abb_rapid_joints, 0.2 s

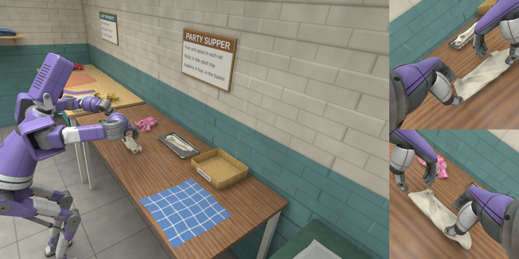R joints 131 33 -108 107 56 -57 78, 567 -29 76, 0 9 -100, 98 19 1, 56, tips 15 11 124, 21 81 125, 4 83 125, -12 83 121. L joints 103 45 -72 107 54 -67 48, 578 105 77, -1 -9 -100, -96 26 -2, 52, tips 15 -13 124, 21 -80 125, 4 -80 125, -12 -81 122. Torso joints 343. Base. Camera -12 -1414 937, 57 68 -46, 79 -61 7
T_ROB_R: MoveAbsJ [131.0,32.9,-108.1,106.8,56.4,-56.8,78.4], vmax, fine, tool0;
T_ROB_R: g_MoveTo 56.1;
T_ROB_R: Set_thumb [15.2,11.0,124.5];
T_ROB_R: Set_index [21.2,81.5,125.2];
T_ROB_R: Set_middle [3.8,82.8,125.4];
T_ROB_R: Set_ring [-12.2,83.1,121.4];
T_ROB_L: MoveAbsJ [102.6,45.3,-71.7,106.9,54.3,-67.1,48.3], vmax, fine, tool0;
T_ROB_L: g_MoveTo 52.0;
T_ROB_L: Set_thumb [15.0,-12.9,124.5];
T_ROB_L: Set_index [20.6,-79.9,125.4];
T_ROB_L: Set_middle [3.7,-79.9,125.2];
T_ROB_L: Set_ring [-12.3,-80.6,121.5];
Set_torso [343.3];
Set_base [0.0,0.0,0.0];

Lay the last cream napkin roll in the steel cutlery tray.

T_ROB_R: MoveAbsJ [129.0,31.4,-108.2,106.7,53.1,-58.6,82.9], vmax, fine, tool0;
T_ROB_R: g_MoveTo 47.8;
T_ROB_R: Set_thumb [15.1,15.2,124.5];
T_ROB_R: Set_index [21.2,78.7,125.2];
T_ROB_R: Set_middle [3.8,82.2,125.4];
T_ROB_R: Set_ring [-12.2,81.3,121.4];
T_ROB_L: MoveAbsJ [101.1,44.8,-72.3,106.9,53.1,-65.7,48.0], vmax, fine, tool0;
T_ROB_L: g_MoveTo 46.6;
T_ROB_L: Set_thumb [15.0,-16.0,124.5];
T_ROB_L: Set_index [20.7,-77.1,125.4];
T_ROB_L: Set_middle [3.7,-77.2,125.1];
T_ROB_L: Set_ring [-12.3,-77.6,121.5];
Set_base [0.0,-0.1,0.0];
